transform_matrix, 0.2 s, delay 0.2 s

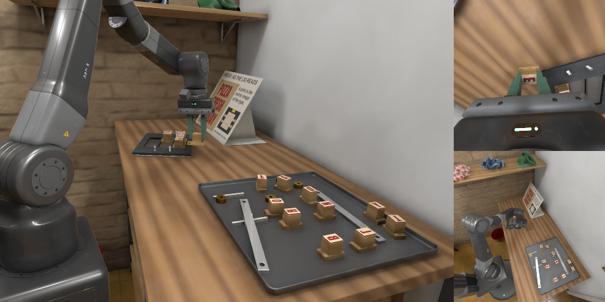R 533 219 94, 5 -3 -100, -73 68 -6, 29. Base. Camera 78 -677 365, 51 80 -31, 85 -52 5
matrix: -0.684 -0.728 0.051 0.533 -0.729 0.683 -0.034 0.219 -0.010 -0.060 -0.998 0.094; gripper: 0.029
base: 0.000 0.000 0.000

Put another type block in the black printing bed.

matrix: -0.564 -0.823 0.068 0.518 -0.826 0.563 -0.042 0.321 -0.003 -0.080 -0.997 0.094; gripper: 0.000
